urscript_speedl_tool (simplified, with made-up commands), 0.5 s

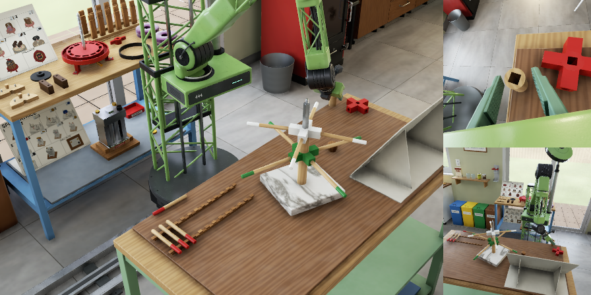R 411 1102 1880, 35 70 62, 87 0 -50, 50. Base. Camera 1972, -2 58 81, 100 4 0

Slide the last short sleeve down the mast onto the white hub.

speedl(in_tool([-0.006, 0.000, 0.016, 0.00, 0.00, 0.00]), a=5)
rq_move(133)
set_base([0.000, 0.000, 0.000])
